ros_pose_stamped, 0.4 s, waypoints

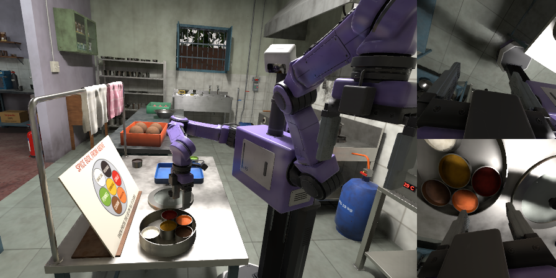R 419 -58 98, 1 0 -100, 15 -99 0, 70. L 340 479 453, 0 0 -100, 0 -100 0, 94. Base. Camera 684 663 573, -43 -86 -28, -90 44 6
right_pose: {position: {x: 0.4189, y: -0.0578, z: 0.0979}, orientation: {x: 0.997, y: 0.073, z: 0.003, w: 0.001}}
right_gripper: {position: 0.0705}
left_pose: {position: {x: 0.3400, y: 0.4790, z: 0.4529}, orientation: {x: 1.000, y: 0.000, z: 0.000, w: 0.000}}
left_gripper: {position: 0.0940}
base: {forward: 0.0000, left: 0.0000, turn_left: 0.000}

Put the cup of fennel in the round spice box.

right_pose: {position: {x: 0.4088, y: -0.2189, z: 0.1158}, orientation: {x: 0.999, y: 0.040, z: -0.001, w: 0.004}}
right_gripper: {position: 0.0735}
left_pose: {position: {x: 0.3399, y: 0.4788, z: 0.4531}, orientation: {x: 1.000, y: 0.000, z: 0.000, w: 0.000}}
base: {forward: 0.0000, left: 0.0001, turn_left: 0.000}
